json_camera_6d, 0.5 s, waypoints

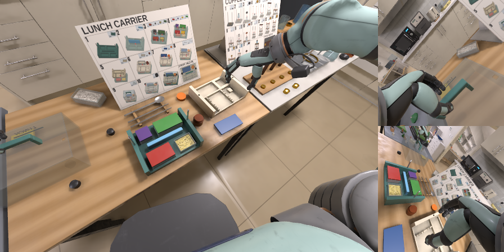R 154 -132 431, -6 50 86, -90 -41 17, 53, tips 13 6 105, 18 72 105, 4 72 105. L -474 44 350, -6 51 86, 54 74 -40, 30, tips 13 -18 104, 18 -60 106, 4 -60 106. Base. Camera 508, 6 -50 -86
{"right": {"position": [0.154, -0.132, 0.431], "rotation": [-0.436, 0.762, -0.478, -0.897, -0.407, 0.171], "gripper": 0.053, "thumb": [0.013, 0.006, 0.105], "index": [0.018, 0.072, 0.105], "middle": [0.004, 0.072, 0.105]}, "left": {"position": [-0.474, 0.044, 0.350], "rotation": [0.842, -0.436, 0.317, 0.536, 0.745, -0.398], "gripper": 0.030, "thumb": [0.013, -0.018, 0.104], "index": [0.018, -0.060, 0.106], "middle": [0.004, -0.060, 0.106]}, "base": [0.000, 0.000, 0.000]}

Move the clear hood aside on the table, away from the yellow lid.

{"right": {"position": [0.154, -0.132, 0.431], "rotation": [-0.436, 0.762, -0.478, -0.897, -0.407, 0.171], "gripper": 0.053, "thumb": [0.012, 0.006, 0.105], "index": [0.018, 0.073, 0.105], "middle": [0.003, 0.073, 0.105]}, "left": {"position": [-0.474, 0.049, 0.359], "rotation": [0.842, -0.437, 0.318, 0.536, 0.745, -0.397], "gripper": 0.010, "thumb": [0.013, -0.027, 0.104], "index": [0.018, -0.048, 0.106], "middle": [0.004, -0.048, 0.106]}, "base": [0.000, 0.000, 0.000]}
